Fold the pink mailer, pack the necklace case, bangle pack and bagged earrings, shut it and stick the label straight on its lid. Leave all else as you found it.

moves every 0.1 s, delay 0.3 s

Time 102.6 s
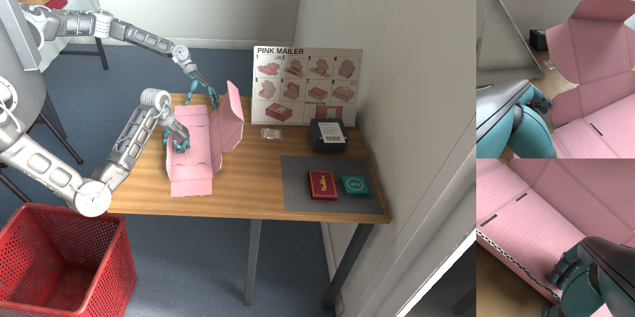C545 R441711474465593492591536519030t515523624i523569625m506570625r490541566e396688397 L461705536495578437401506515096t515512623i518388622m503393625r488394621e354647592

Ri504518502 L470508482500502497500i504516507
Rt499500500 L489501492499495500500i500504501
L495500496499492501500i499499500e499488504
L495501496499491501500
Rm500503501 L495500495498491500500i499496499
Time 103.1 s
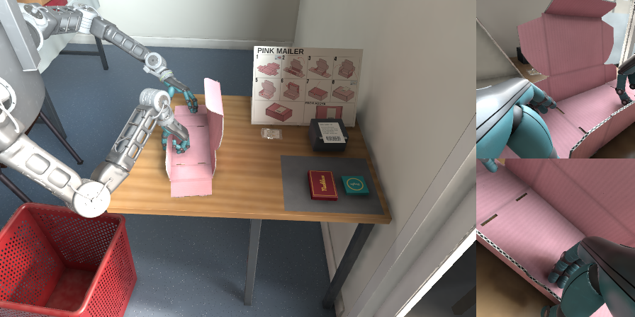C545 R441711474465593492591536519032t515523624i524570625m506572626r490541566e396688397 L443707528506579439403520516096t515512623i523398625m504394625r488394621e340644597

L496499496498494500500
hold
Rt501500500m500502501
L498500500
hold
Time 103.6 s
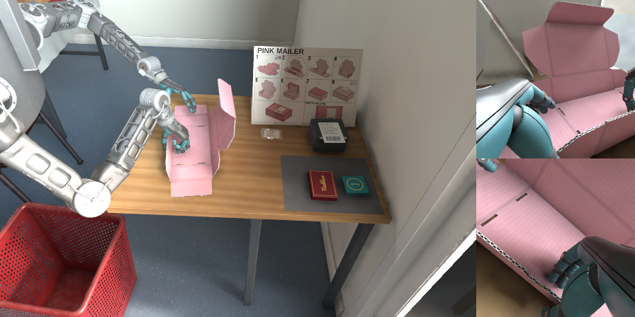C545 R441711474465593492591536519033t514523624i524570625m506572626r490541566e396688397 L442706525513578438402520504096t515512623i521396625m504394625r488394621e340640599

hold
Rm500501501 L502502499499497500500t500498500i500502500m500503500r500503500
L506502499499493500500t500489501i500512500m500513500r500512500e499511497
L508502498498492499500t500484501i500511500r500512500e498517495
Rm500501500 L509500499498491499500t500486501i500508499m500513500r500512500e494521494
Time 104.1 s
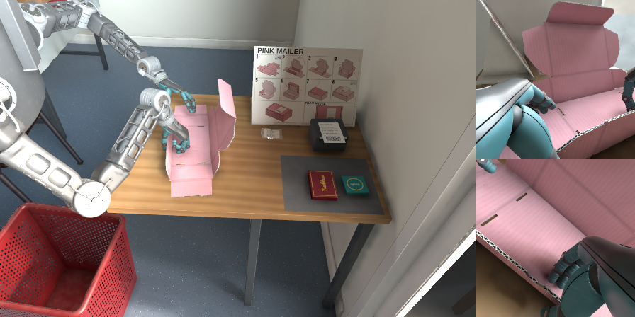C545 R441711474465593492591536520033t515523624i524570625m506572626r490541566e396688397 L442706525513578438402520504096t515512623i521396625m504394625r488394621e340640599

L511501498498491501500t500494500i500502499m500505500r500505500
L516501497498490503500t501500500i500504500m500505500r500505500
Rt500501500 L517502491498493505500t501495500i500502500m500499500r500505500
Rm501500500 L511502484499496505500t501489500i500504500m500501500
Ri503518502 L506502476500499504500t501483500i500506500m500502500
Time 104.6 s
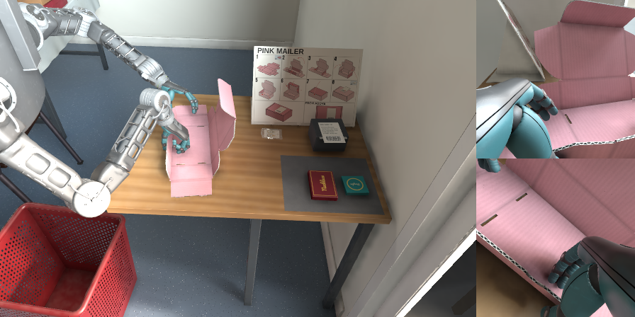C545 R441711474465593492591536519033t515523624i524570625m506572625r490541566e396688397 L449707524523575438403519487073t514498624i521410625m504410625r488409622e339651595

L503503469t502492500i500503500m500501500
Rm500499500 L503502465t502506500i500499500m500502500r500498500
Rt499500500m499499500 L503501464t502511500
L502501473t502511500
L500501487t502508500
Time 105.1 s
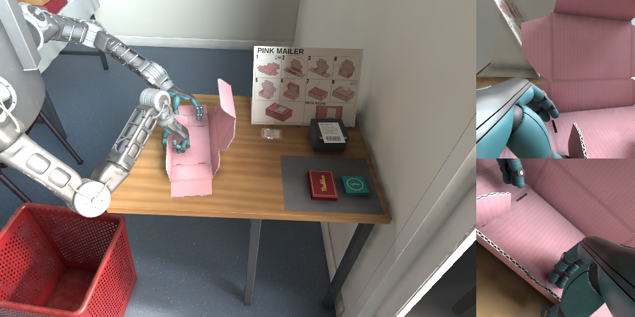C545 R441711474465593492591536520032t515523624i523570625m507571625r490541566e396688397 L453708512520576438402513484059t514487624i521415625m504411625r488413622e346660589

Lt502505500
Ri504519502
Lt501501500
Rt500501500i504519501 Lt501500500
Lt501499500
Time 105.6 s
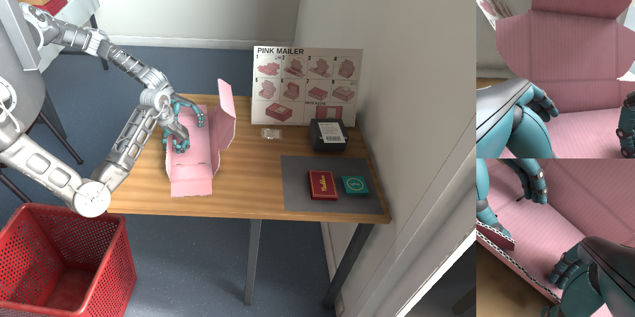C545 R441711474465593492591535520032t515523624i523570626m506571625r490541566e396688397 L455708504520576438402513484071t516498624i521413625m504412625r488411622e349665585

Lt500498500
Lt500498500
Ri504519501
Rt501501500 Lt500499500
Lt500501500i500498500m500499500r500499500
L498501503t500504500i500495500m500495500r500496500
L497501507t500505500
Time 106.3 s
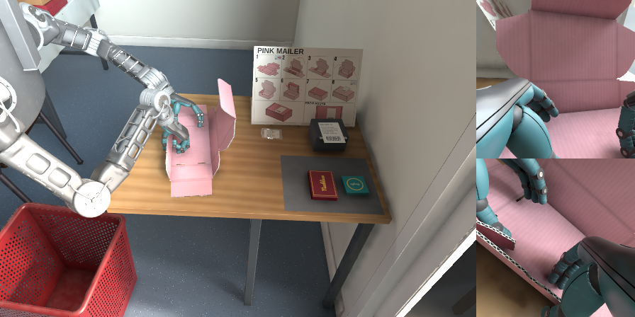C545 R441711474465593492591535520032t515523625i524570625m506571625r490541566e396688397 L455708504520576438402513484068t516495624i521413625m504412625r488411622e349665585

L496500514500500501500t500505500
L495499522499500502500
Rt500500499i504519501 L495498531499500503500t499503499
L494498538500500505500e493470519
Ri504520501 L494494541500500507500e494465519
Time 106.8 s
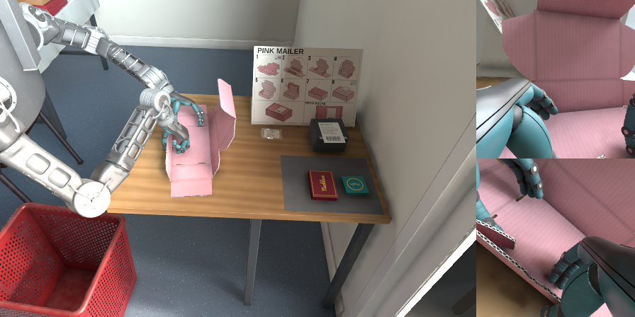C545 R441711474465593492591535520032t515523625i524570625m506571625r490541566e396688397 L454708508520576438402512484076t516499625i521408625m504408625r488408622e348663586

Rt499500500 L494490541499500508500t500499500e493465517
Ri502510501m500499499 L495491531499500506500
Rt500504500i500501500m500497499r500500499 L497496515499500503500t500498501
Rt501507499i500498500m500496499r500500497
Rt501508499i500497500
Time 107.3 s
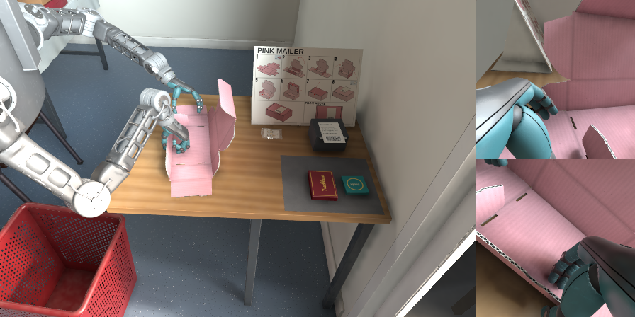C545 R441711474465593492591536519032t515523624i524570625m506570625r490541566e396688397 L451704528512577437401501483078t515500624i521408625m504407625r488408622e343646596

Rt500505499r500500497
Rt500502500m500499500r500500497
Rt500499501
Rt500498501r500501498 L498501499
Rm500501501
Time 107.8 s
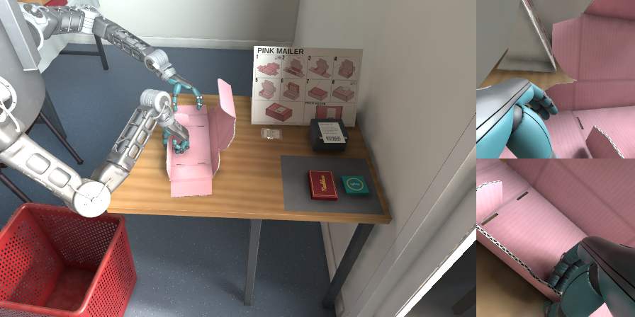C545 R441712475465593492591536519020t516530623i523564623m506566624r490541563e396688397 L451704529511576436401501483077t515499625i521408625m504407625r488408622e343646596

Rt500499500i501503502r500500501
hold
Rt500499500r500499503
Rm500501501 L499501502500501501500t500508500i500492500m500493500r500492500
Rr500500502 L503501510501506501500t500513498i500486499m500486500r500489500
L507500517501511501500e506502498
Rt500499500r500500501 L511499522500514500500i500495499r500493500e508507496
Rr500500501 L514501522499516500500r500495500
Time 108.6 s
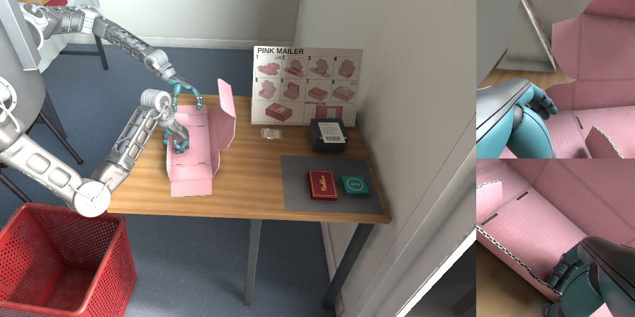C545 R441712474465593492591536519022t515527624i523563624m506565624r490540563e396688397 L451704529511576436401500484080t515501625i521406625m504406625r488406622e343645596

L521501521500518500500r500497500
Rr500500501 L527503514500518500500
L527505500500516499500
L517508481500509499500
L499508471500503498500
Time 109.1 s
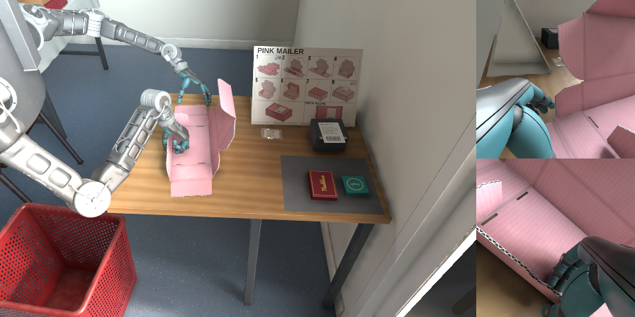C545 R441712475465593492591536519023t515526624i523563624m506565624r490541564e396688397 L457704540494577436400499509096t515512623i521395624m504394625r488393622e350649593

L472505477501501494500
L459502485501498491500e461491522
L468501487501492490500e465489519
L485501486499490491500e478494510
L495500490499494494500
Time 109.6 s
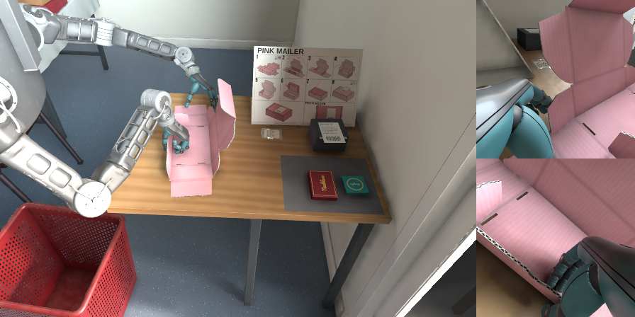C545 R441712474465593492591536520023t515525624i523563624m506564624r490541565e396688397 L459706532489578438403505524096t515512623i521394624m504394625r488393622e353653591

L498500497499498498500i501500500
Li502500500
hold
hold
L499500499
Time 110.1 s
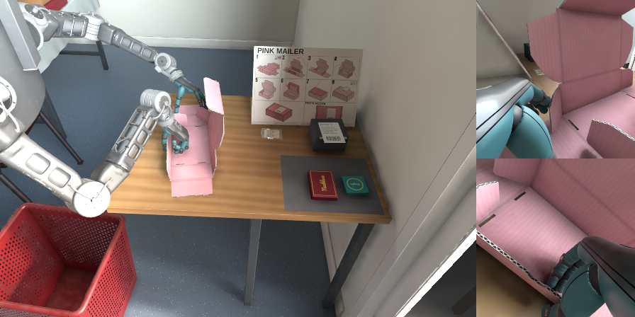C545 R441712475464593492591536520023t515525624i523562624m506564624r490541565e396688397 L454706528504579438402516513096t515512623i520394624m504393625r488393622e347651593

hold
L499500499500499500500t500490502i501508502m500507500r500506500
L499501496500495501500t500482502i500516502m500513500r500512500
L498502493499490502500m500513500r500512500
L496503490498487502500t500495500i500512500m500512500r500512500
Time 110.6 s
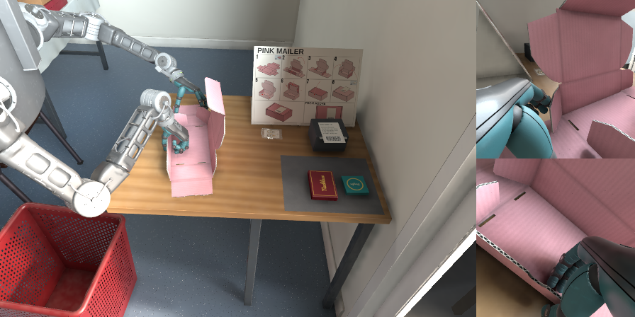C545 R441712475464593492591536520023t515525624i523562624m506564624r490541565e396688397 L454706528505578438402516512096t515510623i521395624m504395625r488394622e347651593

L496503489498487501500t500497500i500498500m500505501r500505500e495502501
L497502488498488501500i501499500m499500500r500506500e494514496
L499502485498492503500t500493500i500501500m500499500
L501502480499497504500t501487500i500508501m500502500
L503502472t501479498i500512500m500506499r499500500
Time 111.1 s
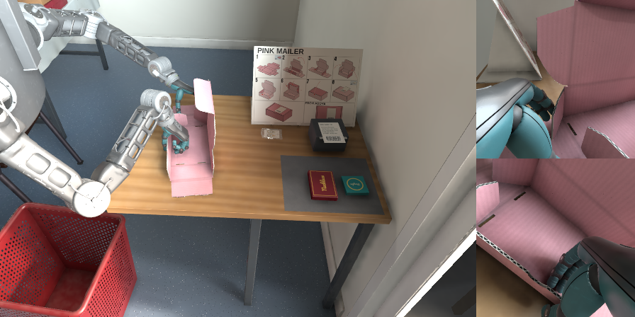C545 R441712475464593492591536520023t515525624i523562624m506564624r490541565e396688397 L454707524515577438401513492073t515495625i520406626m504410626r488410622e345651594

L502503465500500501500t501480498i501513500m500508500r500499500
L501503462t500511500i501500499m500501500
L502501465t499522500i501494499
L501500478t499526500i501491499
Lt500517499i501494500
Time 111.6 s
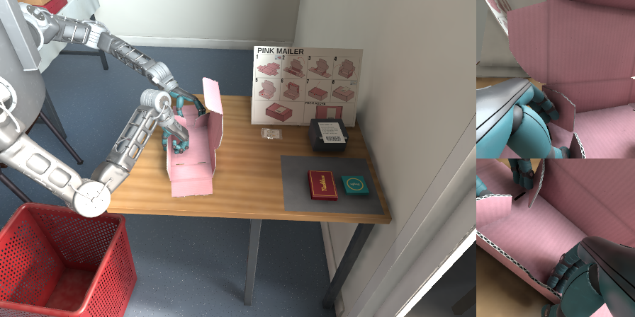C545 R441712475464593492591536520023t515525624i523562624m506564624r490541565e396688397 L455708509515576437401510489044t515476624i521420626m504415625r487412622e350661587

Lt501510499
Lt501505499
Lt500496501i500503500m500501500
Lt500485501i499508500m500503499
Lt501477501i499512500m500505500
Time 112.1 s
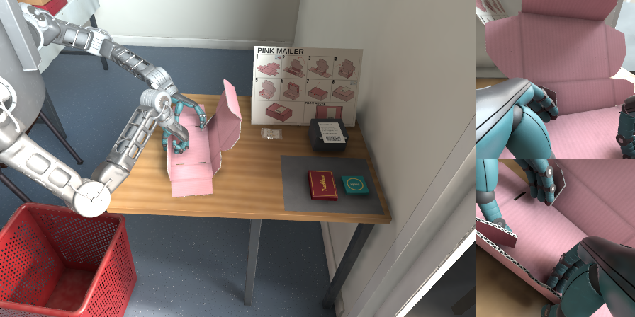C545 R441712475464593492591536520023t515525624i523562624m506564624r490541565e396688397 L456708504515576437401510489076t515502624i522410625m504413625r488411622e352664584

Lt501479500i499510500
Lt501489499i500503500m500501500
Lt500500499i500498500m500498500
Lt500507500i500495500m500497500
Lt500509500i500495500
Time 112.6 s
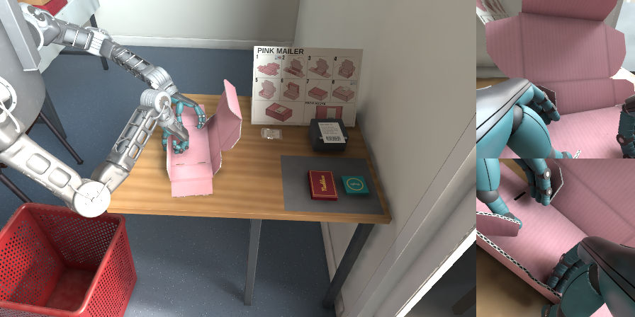C545 R441712475464593492591536520023t515525624i523562624m506564624r490541565e396688397 L456708504515576437401510489046t515480625i521422625m504417625r488411622e352664584

L499501501t500508500i500496500m500497500
L498501504t500509500i500494500m500496500r500498500
L498501511t500511500i500492500m500494500r500497500
L497499520500500501500t500511500i500492500m500494500r500496500
L497498528500500503500t500509500i500494500
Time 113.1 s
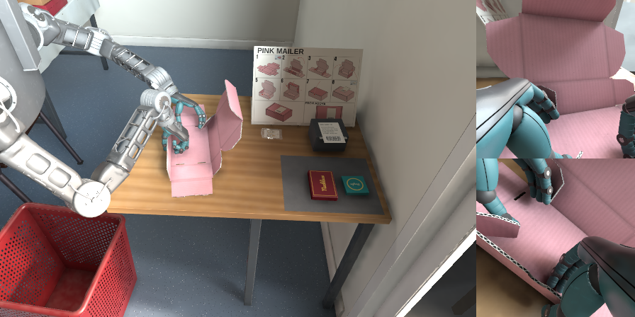C545 R441712475464593492591536520023t515525624i523562624m506564624r490541565e396688397 L456708504515576437401510489056t515487624i521417625m504414625r488411622e352664585

L496498535500500504500i500495500
L496496538499500505500t500502500
L496491540499500506500i500499500
L496490534500500506500t500499500i500501500e495476512
L497494519i500502500
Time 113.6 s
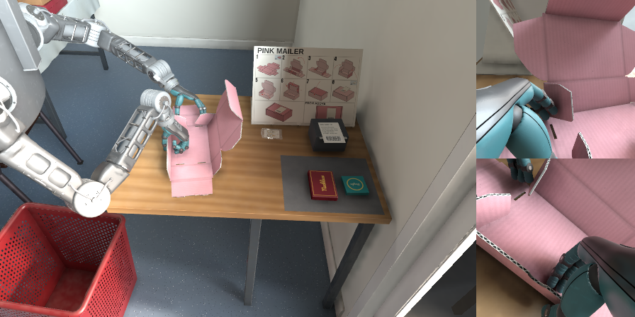C545 R441712475464593492591536520023t515525624i523562624m506564624r490541565e396688397 L454707520511577437401505489078t515500624i521406625m504408625r488407622e347655592

hold
L499501499
hold
R495505500500500498500 Lt500497500m500501500r500504500
R492503502501503490500 Lt500490500i500504500m500503500
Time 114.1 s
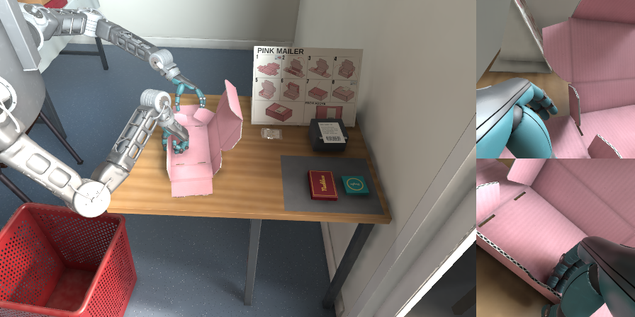C545 R441712475464593492591536520023t515525624i523562624m506564624r490541565e396688397 L453704529507577437401500489077t515499624i521408625m504408625r488407622e346648595

R489497504503505484500 Lt500497500i500501500m500501500
R488488505503504481500t500499500i501508501m500505501 Lt500489500i500506500m500504500
R490477503503503481500t500498500r500500501 L498494498t500502500i500502500m500502500
R492469500503502484500i500503500m500504500 L497480491499499500500
R492466496503500488500 L496470482501498500500
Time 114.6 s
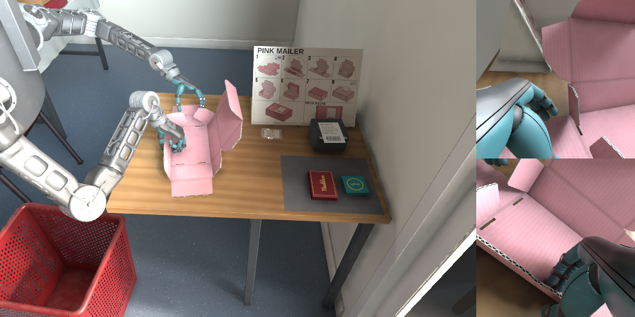C545 R438710476483599496597517516026t515525624i524567625m506566625r490541565e392690393 L453704528507577437401500489068t515493624i521410625m504410625r488411622e346648595

R494467490503499492500 L495471474506499500500
R500471482505498496500 L497478467512499501500
R508480471507496501500e497495468 L499487459518500501500
R513487461509494504500 L502494454523500501500
R516491456511494506500 L503501453525500502500
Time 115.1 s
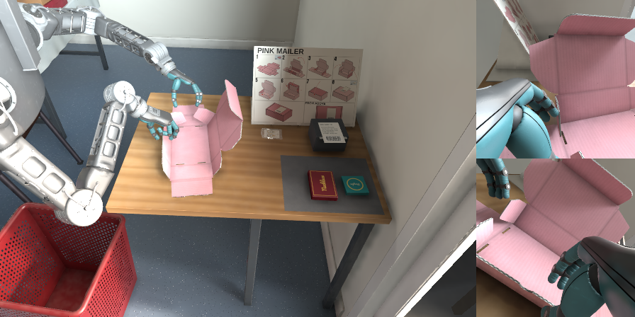C545 R435695474503600503599497515032t515524624i524570625m506570625r490541566e392690390 L451693520508580441401500487068t515494624i521412625m504412625r488411622e346647595

R518495455511494506500 L502508458524500502500e552511463
R520497458511493506500 L502519467521500502500e543509464
R523500461512493506500 L503528474518500501500e533511465
R526503465513494506500 L503535477516500501500e526513466
R529508469513494506500 L503535481514500501500e520512470
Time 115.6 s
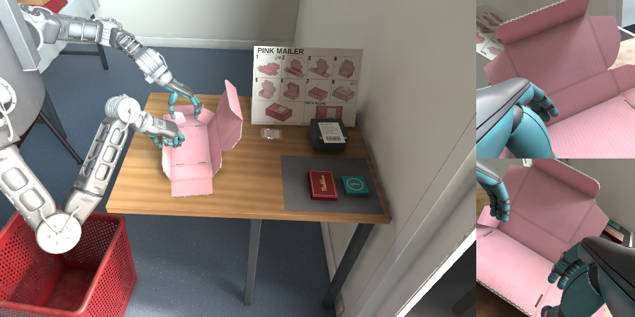C545 R444690452492597521596502527032t515524624i524570625m506570625r490541566e385685364 L453695498504598480401501486068t515494624i521412625m504412625r488411622e372654579

R533512474513493505500 L502528489509500501500
R536515478513493504500 L501521495
R538518482513494504500 L500516499501500500500
R540520484513494504500 L500515500
R541521484513494504500 L500514500
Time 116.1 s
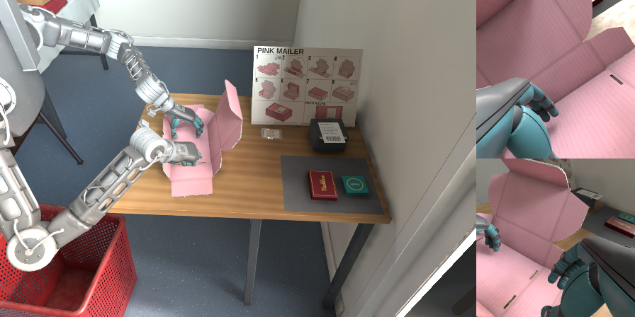C545 R458693438479590539592505538032t515524624i524570625m506570625r490541566e381682355 L454710491502600499401502486068t515494624i521412625m504412625r488411622e381659567

R534518487512495503500 L498517501
R517511492 L496517501t501496501i500499500m500499501
Lt502495501m500498501
R498501499500500500500 Lt502494501i501497500
Lt502493501m500497501
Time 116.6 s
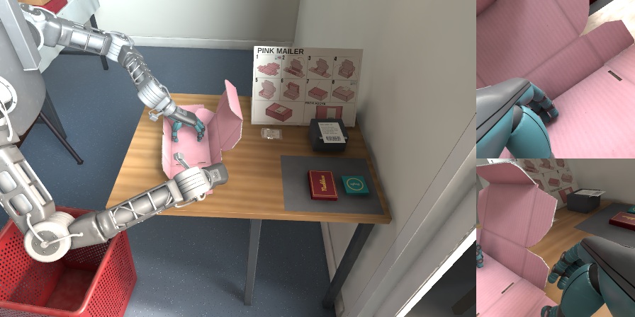C545 R477701432468577555588501548032t515524624i524570625m506570625r490541566e388681361 L455713491502600499401502486071t514499624i521414625m504413624r488411622e381661565

Lt503492501
Lt503491501i501496500m500496501
Lt503490501
R497500498 L495517501501500500500t503490501i501496500m500496502
Lt503489501i501496500m500496502
hold
Lt503488501i500499500m500495502
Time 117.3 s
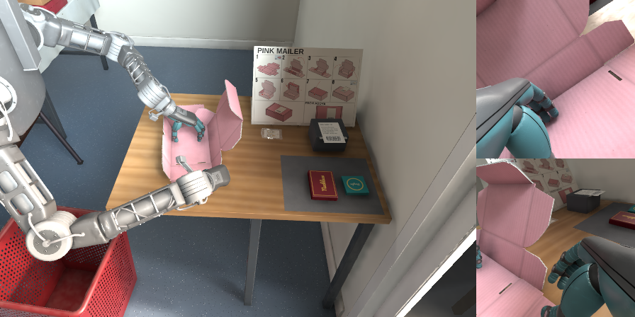C545 R478702432468577556587501548032t515524624i524570625m506570625r490541566e389682362 L455713491502600499401502486071t514498624i521413625m504413625r488411622e381661565

Lt504487501i499502500
hold
Rt500497501i500504501m500501500 Lt504486501
Rt500488502i499513502m500509501r500498510 Lt504486501i500501500m500495502
Rt500477501i498526501m499520502r499507535 Lt504485501m500494502
Rt500472499i497528499m498524502r498532553
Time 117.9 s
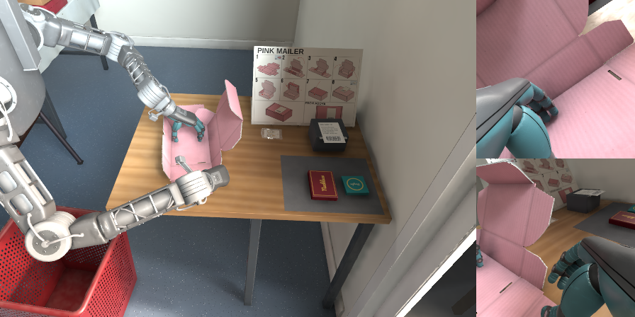C545 R477702431468577556587501548032t515524624i524570625m506570625r490541566e388682362 L455713491502600499401502487071t514498624i521411625m504413625r488411622e381661565

Rt500477498m498525500r498560544 Lt504484501
Rt500485497i499511497m499518498r499555521 Lt505484500
hold
Rr500514498 Lt505484500
Rt500499500r500509499 Lt505484500
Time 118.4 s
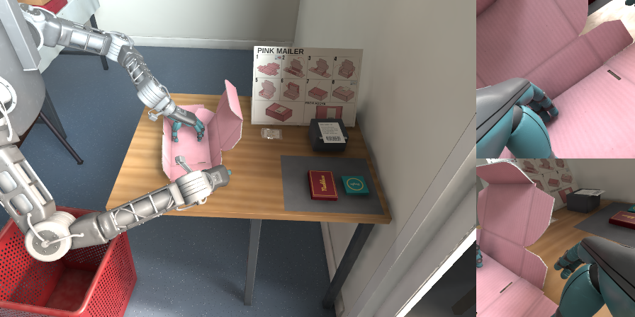C545 R477702431468577556587501548094t515492624i521602625m504599627r488581623e388682362 L455712491502600499401502487070t514497625i521411625m504412625r488411622e381661565

R501505507 Lt505483500
R503511518500501499500r500503500
R502513526500502499500
R497511528 Lt505482500
R476506518500500495500 Lt505482500
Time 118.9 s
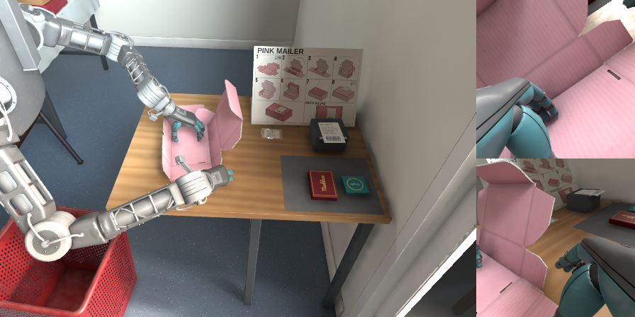C545 R477702432468577556587501548096t515487623i521602625m504606625r488607622e389682362 L455712491502600499401502487070t514496624i521411625m504411625r488411622e381661566

R452502506501500490500
R440501498501498487500 Lt505481499
R442501499501495486500i500503499e444506480
R459500505502503490500e450508493
R475501510504515497500i501503499
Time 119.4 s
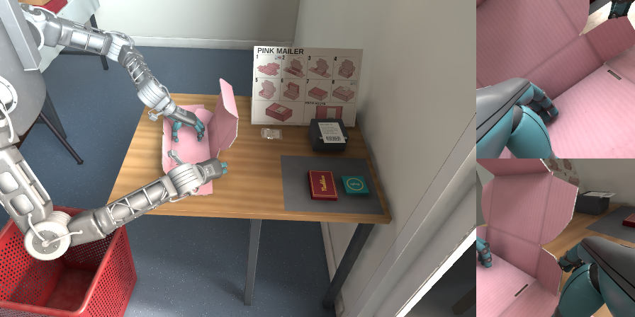C545 R466707442477579557588492547096t515488623i521604625m504606625r488607622e374687360 L455712491502600499401502487070t515496624i521411625m504412625r488411622e381661566

R487500509504515500500
hold
Lt505483500
Ri501499500 Lm499497502
Rt503501501i501498501
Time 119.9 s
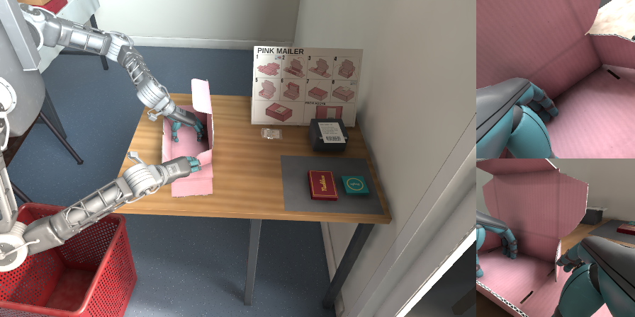C545 R451707445494578562592480534096t513487623i521608623m504606625r488607622e356691360 L454712491502600499401502487069t515494624i521411625m504410625r488411622e381661566

Lm500496502
R501501500500502501500t503506502i500494501m500494500r500494500
R508501504502508501500t502501501i500488501m500488500r500488500 Lt506483500
R516502508503514501500i499486501m500488500r500489500
R521503512503515502500t501499500i500489500m500488500r500489500
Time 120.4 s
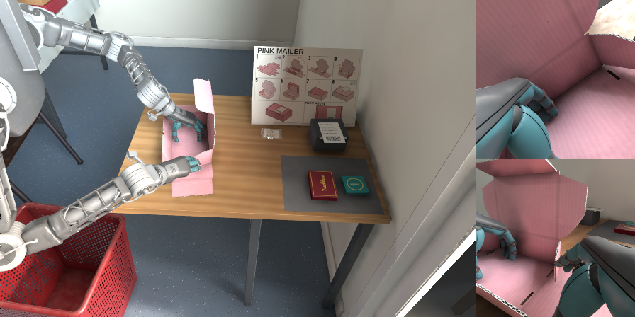C545 R451706445494578562592480535096t514487623i522605624m504606625r488607622e356691360 L455712491502600499401502487068t515494624i521411625m504411625r488411622e381661566

R521502513501512504500t501508502i500500501m500501500r500496500 L497518501
R514501516500506506500t500520504i500496501m500500501 Lm500497501
R505502520499502506500t501532504i500490501m500498500
R499503527t501532503i500486501m500494500
R496503532t502525500i500487499m500492499r500496500
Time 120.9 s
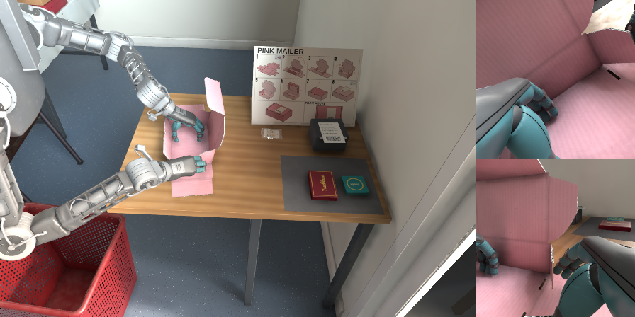C545 R459707450503576565597483516087t515489623i521590626m504592625r488592622e356696372 L455712491502600500401502487068t515494624i521411625m504411626r488411622e381661566

R495502534t502516497i500490498m500493499
R495501529t502512495i500491498m500490499e504503517 Lt506484500
R497501517t501503496i500500499m500495500e504501507
R499500505t500492499i500506500m500500501e502500501 Lm500498501
Rt499480502i500512501m500506501e501500500
